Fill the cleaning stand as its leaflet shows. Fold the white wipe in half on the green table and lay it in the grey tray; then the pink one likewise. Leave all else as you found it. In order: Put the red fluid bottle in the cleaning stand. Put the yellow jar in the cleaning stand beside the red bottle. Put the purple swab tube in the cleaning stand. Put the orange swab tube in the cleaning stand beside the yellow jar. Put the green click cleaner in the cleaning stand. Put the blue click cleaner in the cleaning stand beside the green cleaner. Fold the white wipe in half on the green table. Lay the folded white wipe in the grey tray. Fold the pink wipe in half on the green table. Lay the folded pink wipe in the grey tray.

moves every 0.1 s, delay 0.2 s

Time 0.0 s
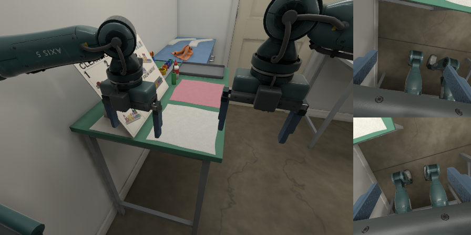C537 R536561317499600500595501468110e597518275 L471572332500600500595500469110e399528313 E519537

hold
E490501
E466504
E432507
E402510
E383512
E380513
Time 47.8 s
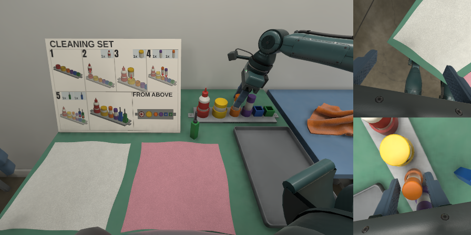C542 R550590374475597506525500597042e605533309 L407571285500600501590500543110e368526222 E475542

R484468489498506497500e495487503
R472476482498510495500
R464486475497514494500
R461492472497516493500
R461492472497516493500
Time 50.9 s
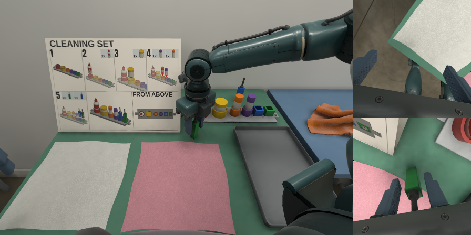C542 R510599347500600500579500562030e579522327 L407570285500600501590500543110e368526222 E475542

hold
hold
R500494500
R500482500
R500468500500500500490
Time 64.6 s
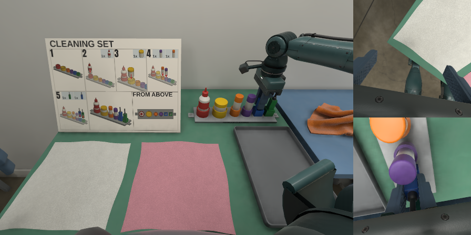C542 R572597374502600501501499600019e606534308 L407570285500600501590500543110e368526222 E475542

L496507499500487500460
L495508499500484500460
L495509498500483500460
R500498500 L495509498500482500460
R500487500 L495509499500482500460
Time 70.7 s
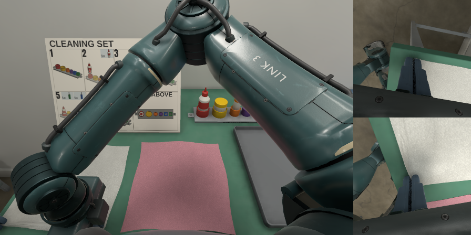C542 R453608279499600501503499600002e505518320 L398608280499600501503499600002e365539214 E475542

R500494499 L500494499
R500490500 L499490500
R501493500 L499493500
hold
L500500500
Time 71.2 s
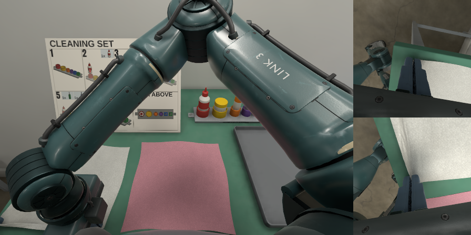C542 R454605278500600500502500600002e506517320 L398605280500600500503500600002e366539213 E475542

hold
R500499500 L500498500
R500492503 L500491503
R500483508 L500483508
R501475516 L500476516
R501472523 L500472523
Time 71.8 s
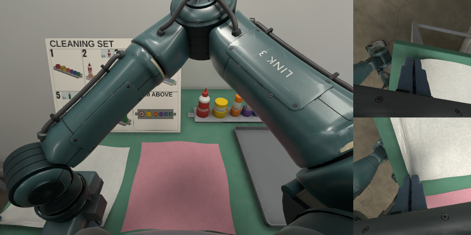C542 R454601280500600500502500600002e508515321 L398601281500600500503500600002e366537215 E475542

R501474531e522489507 L501473531e505486528
R502477536e522491507 L501477536e508486532
R502480536e521495507 L501481536
R501484532e517499506 L501484533
R501488524e511499503 L501488525
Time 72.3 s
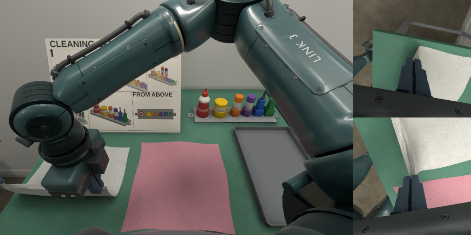C542 R454586299499600500502500600002e520511325 L399587300500600500503500600002e369531230 E475542

R501492516 L501492517
R500496508 L500495508
R500499502
hold
hold
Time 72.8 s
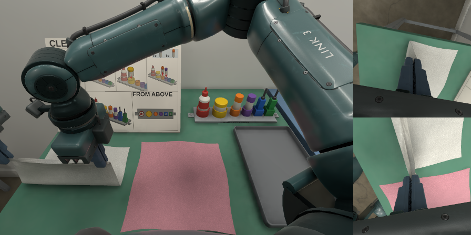C542 R454583304499600500502500600002e524510326 L399583306500600500503500600002e371529237 E475542

hold
R501506509 L500507509
R501513519 L501514519
R501521528 L502521529
R502525533500501500500 L502525536
R502527536e504517507 L501527537501501500500
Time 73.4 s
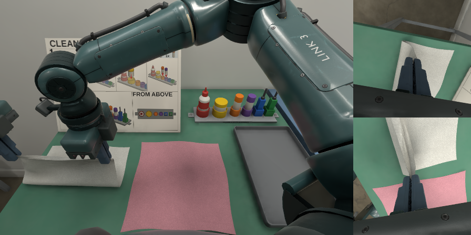C542 R455588312500600500502500600002e525514328 L399589314500600500503500600002e374531244 E475542

R502527534e502517506 L501528535
R501526526e500517505 L501527528
R501524520e498514503 L501524520
R501520514 L501520514
R501516509 L500516510
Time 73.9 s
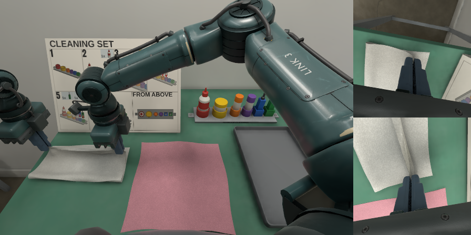C542 R456603328499600500503500600002e526524331 L400603330500600500504500600002e383539258 E475542

R500509505 L500509506
hold
hold
hold
hold
R500499500500500499529 L500499500500501500529
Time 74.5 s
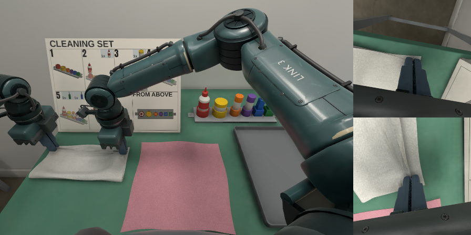C542 R456607331499600500503500600002e526526332 L400608333500600500504500600002e385541261 E475542

R500498500
L500499500
hold
hold
R500500502 L500500501
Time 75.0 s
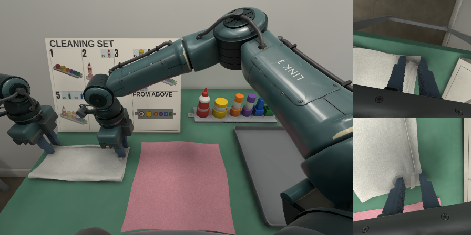C542 R456607331500600500503500600031e525526332 L400607333500600500504500600030e385541261 E475542

R501500510 L500500508
R501500518 L501500517
R501500523 L502500522
R501497523 L501496522
R500484514 L500483514
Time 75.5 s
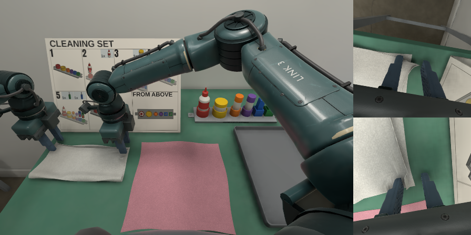C542 R456607338500600500503500600031e526528332 L400607339500600500504500600031e390542266 E475542

R500471501e504484498 L500471501
R499472481e504478496 L499472481500499501500
R499480464 L498480464
R498487455500500500500 L498487455
R498489454 L498490453e470489460
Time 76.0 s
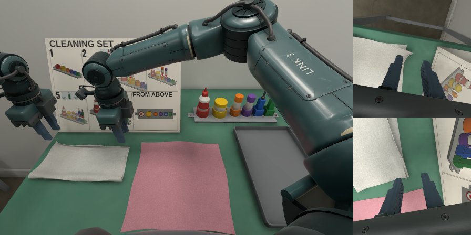C542 R456596333500600500503500600031e528521331 L400596335499600500504500600031e386536262 E475542

R498491456 L499491455
R498492460 L499492459499499499500
R499495470 L499495469
R499496481e495494496 L499497479
R499498490499499500500e497495497 L500498490
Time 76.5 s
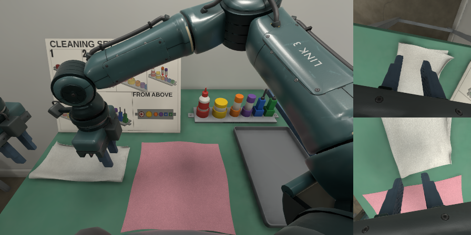C542 R455591311500600500503500600031e524515329 L400591313500600500503500600031e373532243 E475542

L500499497
L500500500500500500500
L500501500
hold
hold
hold
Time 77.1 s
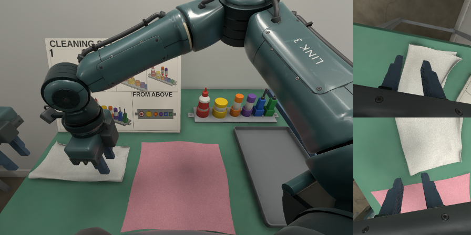C542 R455590308500600500503500600031e523514328 L400591310500600500503500600031e372532240 E475542

R502512500 L499512500
R504524500 L499524501
R504532500500501500500 L499532501500501500500
R503533499 L499533501
R502529499e493512501 L499529500
R501521500 L500521500
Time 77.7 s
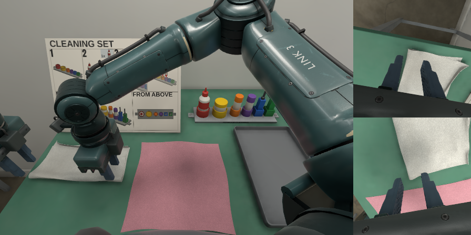C542 R456601308500600500504500600031e522521329 L399601310500600500504500600031e372538241 E475542

R500510500 L500511500
hold
hold
R500502500500500500469 L500503500499500500469
L500502500
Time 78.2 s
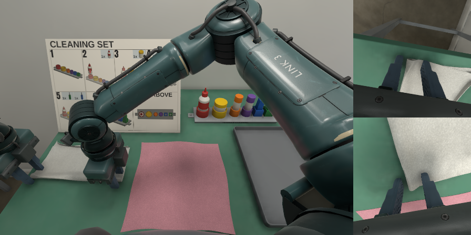C542 R456608308500600500504500600031e521522330 L399608311500600501504499600031e372540242 E475542

hold
L500502498
hold
hold
R501503501
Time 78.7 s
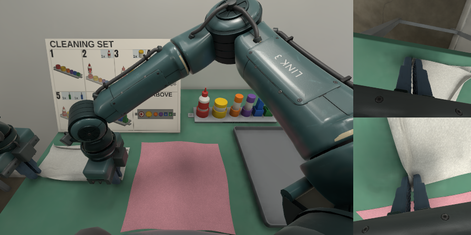C542 R456607308499600501504499600003e520522330 L399607311500600501504499600002e372540242 E475542

R501504500499500499500
R502503500 L499503497
R502501499 L498500497
R501497499 L498496498
R501494499 L499492499
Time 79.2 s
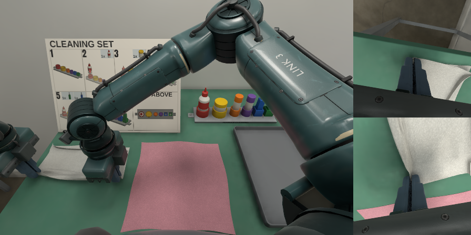C542 R456607308499600500503500600002e521522329 L399607311500600501504499600002e372539242 E475542

R501494499 L500493500
hold
hold
hold
R500489500 L499488500
R500476502500499500500 L500476499500499500500e500488499
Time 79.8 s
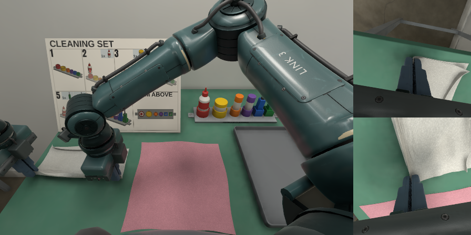C542 R456605308500600500503500600002e522521329 L399605310500600500504500600002e372539241 E475542

R503464508500494500500 L503464496500494500500e499482495
R505459515500489500500 L505459493500489500500e499480493
R506461519500486499500 L508461491500486500500
R506467522500484499500 L510466489500483500500
R505474523500482500500 L511473488500482500500
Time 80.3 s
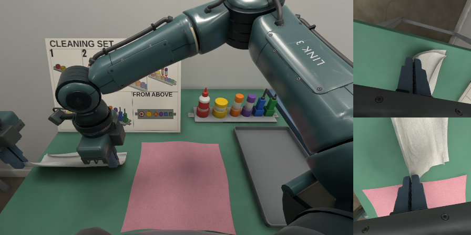C542 R458588313499600500492500600002e529513329 L401588308500600500492500600002e372530239 E475542

R504479523500482500500e510496501 L512479489500482500500
R502483522500482499500e506497500 L514483489499482500500
R501486522500482499500e504500501 L515487489499482500500
R500490522500482500500e502504502 L516490490500483500500
R499492521500482500500e501503501 L517492491500483500500
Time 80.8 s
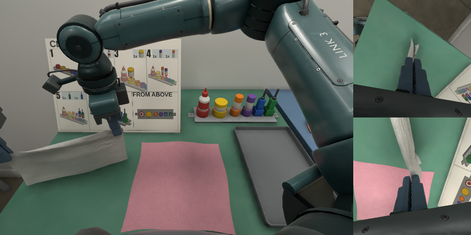C542 R460575325500600500459500591002e534512330 L408575302499600500459500591002e372524236 E475542

R498494520500482500500 L518494491500482499500
R497496519500482500500 L519495492500482499500
R497498518500482500500 L520497493500482500500
R496499518500483500500 L521498493500482500500
R494499517500483500500 L521499494500482500500
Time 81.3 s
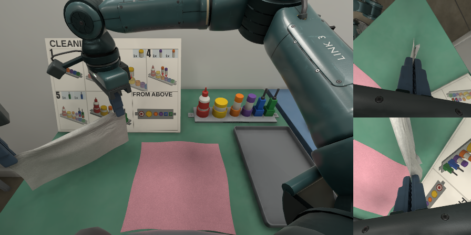C542 R459571336500600500431500572002e533515331 L418572297500600500431500573002e373521237 E475542

R493500516500482500500 L522500495500482500500
R493501515500482500500 L523501496499482500500
R493501514500482500500e491501498 L524500497500482500500
R493500513500482500500e489501498 L524500498500482500500
R492499511500482500500 L524500499500482500500e511490514
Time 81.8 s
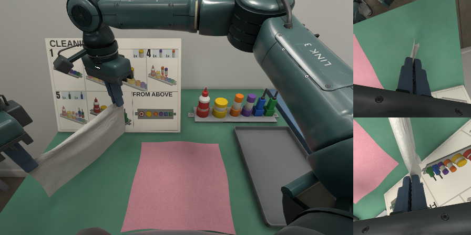C542 R456571345500600499411500545002e528518330 L430571294500600500411500545002e377518243 E475542

R491501510500482500500 L525501500500482500500e513489515
R491500510500482500500 L525501501500482500500e514490516
R491500508500482500500 L526500503500482499500
R490500507500482500500 L526500504500482499500
R490501506501482500500 L526500505500482500500
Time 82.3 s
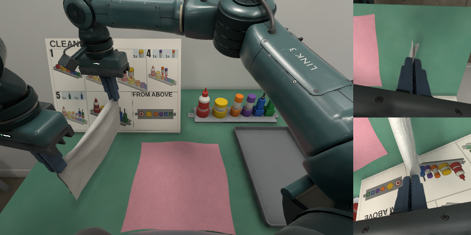C542 R451572351500600499400500509002e522520329 L445572294500600500400500509002e384513252 E475542

R491500505500482500500 L525500506500482500500
R491500504500483500500 L526500508500483500500
R491500503500483500500 L525500509500483500500
R491500501500483500500 L524501509500483500500
R493500500500484500500 L522501509500484500500
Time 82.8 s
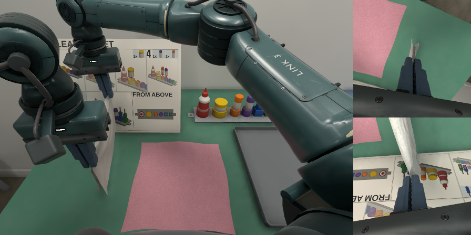C542 R446572354500600500402500479002e515523327 L458572298500600500402500479002e395509262 E475542

R494500500500488500500 L517500508500488500500
R496500500500492500500 L511500506501492500500
L505500502501496500500
hold
L500500500
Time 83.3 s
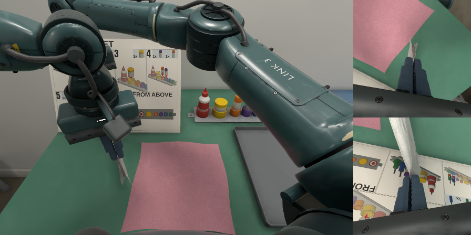C542 R443572354500600500410500457002e511524326 L467572302500600500409500458002e402507267 E475542

hold
R500500500500499500500
hold
B498498497
B494493487
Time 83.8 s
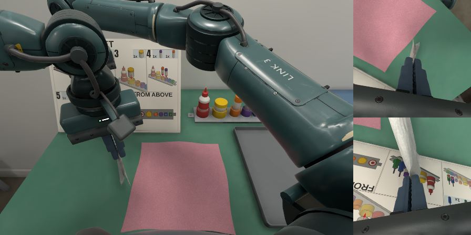C542 R443572354500600500410500457002e512524326 L467572302500600500410500457002e402507267 E475542

B489486474
B483480461
B478475451
B474471444
B472469440
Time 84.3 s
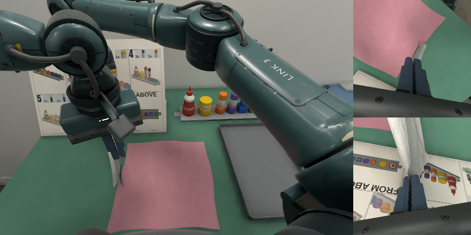C542 R443572354501600500410501457002e516524325 L467572302500600500409500458002e405507268 E475542

B471469438
B472469438
B474471442
B477474449
B481479458
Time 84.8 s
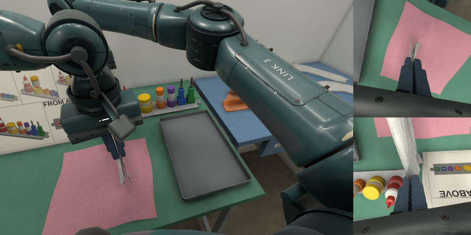C542 R443572354500600500410500456002e516524325 L467572302499600500410500457002e405507268 E475542

L499500499500500499500 B486485469
B492491482
L499500500
hold
hold
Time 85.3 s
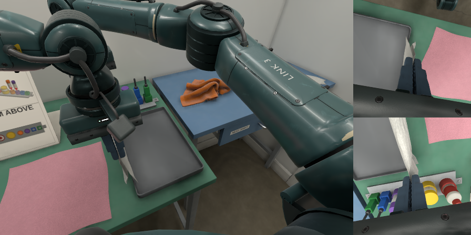C542 R443572354500600500410500456002e511524326 L467572302500600500410500457002e402507267 E475542

hold
hold
R500500500
hold
hold
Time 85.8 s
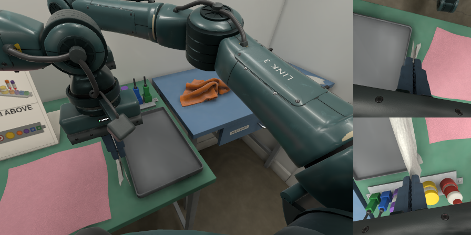C542 R443572354501600500410500456002e512524326 L467572302500600500410500457002e402507267 E475542

hold
hold
hold
hold
hold
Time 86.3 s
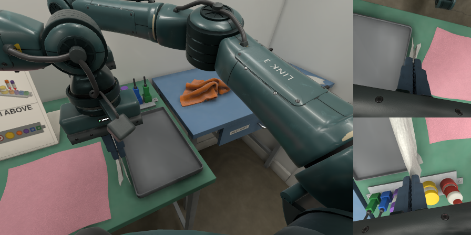C542 R443572354500600500410500456002e512524326 L467572302500600500410500457002e402507267 E475542

hold
R509507504 L509507504
R518516508 L519516508
R527524512 L528524512
R531529514500499500500 L532529514
